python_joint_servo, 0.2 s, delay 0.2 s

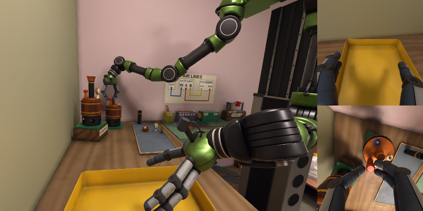R joints 30 44 61 30 -79 129, 687 -517 210, -1 -1 -100, -93 -36 2, 19, tips 0 -20 145, 12 18 146, -12 16 146. L joints 25 -6 107 61 -85 38, 565 267 150, 81 -12 -57, -16 -99 -3, 126, tips 0 75 145, 12 -74 147, -12 -74 147. Torso joints 738. Base. Camera 640 551 361, -25 -95 -18, -97 25 6
right.servo_j([0.531, 0.766, 1.059, 0.523, -1.381, 2.256])
right.gripper.move(0.019)
right.move_thumb(0.000, -0.020, 0.145)
right.move_index(0.012, 0.018, 0.146)
right.move_middle(-0.012, 0.016, 0.146)
left.servo_j([0.429, -0.100, 1.860, 1.068, -1.490, 0.657])
left.gripper.move(0.126)
left.move_thumb(0.000, 0.075, 0.145)
left.move_index(0.012, -0.074, 0.147)
left.move_middle(-0.012, -0.074, 0.147)
torso.move(0.738)
base.move(0.000, 0.000, 0.000)

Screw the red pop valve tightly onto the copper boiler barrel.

right.servo_j([0.557, 0.983, 0.631, 0.695, -1.683, 1.504])
right.gripper.move(0.015)
right.move_thumb(0.000, -0.017, 0.145)
right.move_index(0.012, 0.012, 0.146)
right.move_middle(-0.012, 0.015, 0.147)
